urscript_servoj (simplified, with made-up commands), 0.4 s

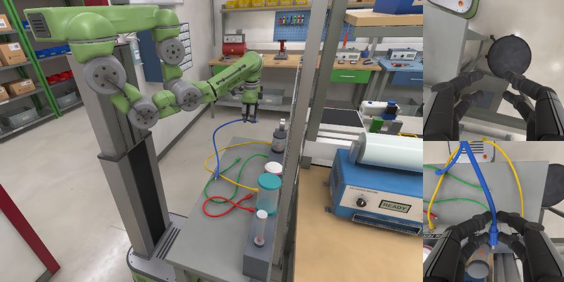R joints -48 29 56 26 122 145 79, 449 213 225, 0 -1 -100, -1 100 -1, 3, tips 19 -8 147, 18 12 147, -18 12 145, -18 -13 145. L joints 45 0 60 55 114 154 -3, 407 522 150, 0 0 -100, -30 95 0, 30, tips 18 23 147, 18 -23 146, -18 -23 146, -18 23 147. Torso joints 818. Base. Camera 636 -713 681, -33 79 -52, 93 35 -5
right: servoj([-0.8387, 0.5096, 0.9805, 0.4545, 2.1252, 2.5390, 1.3827])
right: rq_move(248)
right: set_thumb([0.019, -0.008, 0.147])
right: set_index([0.018, 0.012, 0.147])
right: set_middle([-0.018, 0.012, 0.145])
right: set_ring([-0.018, -0.013, 0.145])
left: servoj([0.7797, 0.0054, 1.0535, 0.9542, 1.9981, 2.6893, -0.0454])
left: rq_move(194)
left: set_thumb([0.018, 0.023, 0.147])
left: set_index([0.018, -0.023, 0.146])
left: set_middle([-0.018, -0.023, 0.146])
left: set_ring([-0.018, 0.023, 0.147])
set_torso([0.818])
set_base([0.000, 0.000, 0.0000])

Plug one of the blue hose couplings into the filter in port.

right: servoj([-0.8382, 0.4951, 0.9878, 0.4702, 2.1285, 2.5341, 1.3858])
right: rq_move(255)
right: set_thumb([0.019, 0.032, 0.116])
right: set_index([0.018, -0.042, 0.099])
right: set_middle([-0.018, -0.036, 0.105])
right: set_ring([-0.018, 0.035, 0.105])
left: servoj([0.7805, 0.0069, 1.0523, 0.9531, 1.9988, 2.6890, -0.0457])
left: set_index([0.018, -0.024, 0.146])
left: set_middle([-0.018, -0.024, 0.146])
left: set_ring([-0.018, 0.024, 0.147])
